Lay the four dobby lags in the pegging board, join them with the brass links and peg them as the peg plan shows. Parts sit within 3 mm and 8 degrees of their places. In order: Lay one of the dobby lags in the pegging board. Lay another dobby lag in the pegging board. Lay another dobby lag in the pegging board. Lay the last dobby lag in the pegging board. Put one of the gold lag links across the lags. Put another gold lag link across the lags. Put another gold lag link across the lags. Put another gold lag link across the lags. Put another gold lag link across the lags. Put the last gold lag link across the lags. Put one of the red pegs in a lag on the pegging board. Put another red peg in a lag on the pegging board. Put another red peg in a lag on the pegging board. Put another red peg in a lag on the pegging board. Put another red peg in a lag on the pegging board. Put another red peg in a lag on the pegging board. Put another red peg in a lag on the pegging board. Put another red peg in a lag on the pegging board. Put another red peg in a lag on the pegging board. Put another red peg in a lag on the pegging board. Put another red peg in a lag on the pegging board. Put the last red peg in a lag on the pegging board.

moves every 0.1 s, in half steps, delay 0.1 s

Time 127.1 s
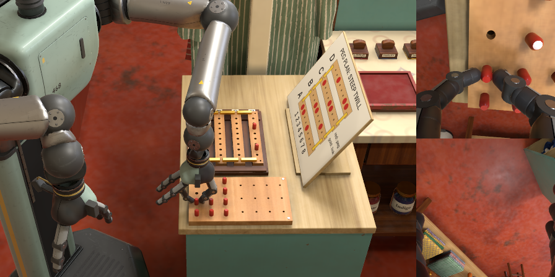C542 R434754455500600500544500590126t500425645i523574647m500574647r477574647e361676451 L492818541497600500600503502009t500515645i523398629m500488647r477400631e506714606

Lt500498499i500501501m500504498r500500499
L500496503i500502502r500501501
L500484503t500496499i500503503m500506498r500501501
L500470503i500504503r500501500
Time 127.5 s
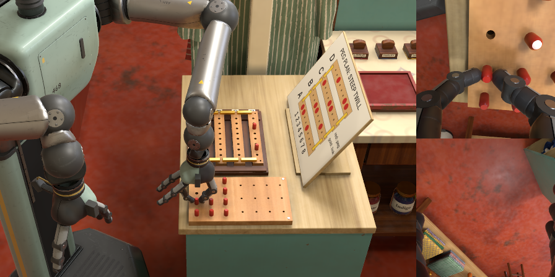C542 R434754455500600500544500590126t500425645i523574647m500574647r477574647e361676451 L492817541497600500600503502009t500515645i523399631m500489647r477402633e506713607

L503458508i500504504
L512454517i500505504
L539468543i500505504r500504503
L564488569i500503502r500503503
